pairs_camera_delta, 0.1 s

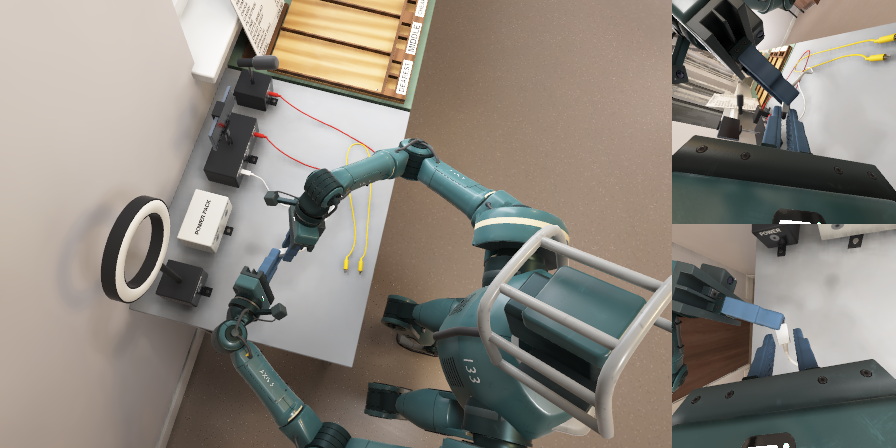R -109 60 1047, -41 63 66, -12 -76 65, 27. L -138 73 1045, 38 -74 56, 11 63 77, 9. Base. Camera 1985, 5 -33 -94

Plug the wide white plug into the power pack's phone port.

R: position x=+1 y=-1 z=+0 rotation rx=+0.4 ry=+0.3 rz=-0.1 grip=-27 | L: grip=-9 | base forward=+0 left=+0 turn_left=+0.0
